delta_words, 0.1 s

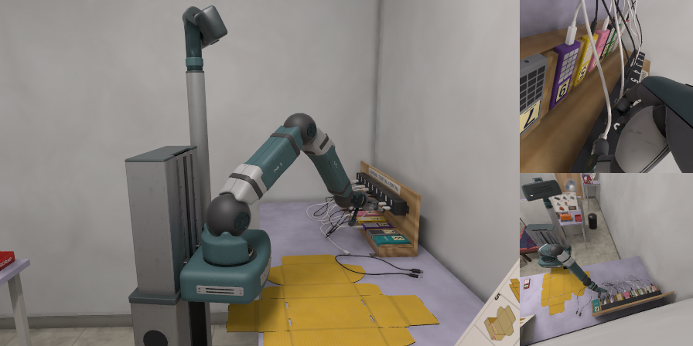R 473 433 1351, 94 34 7, -8 0 100, 11, tips 18 28 106, 18 66 108, 6 44 74. Base. Camera 580, -1 20 98, 100 3 0

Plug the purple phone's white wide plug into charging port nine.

R right 0 tipaway 0 close 7t500505500i500495500m500500499 B500500500
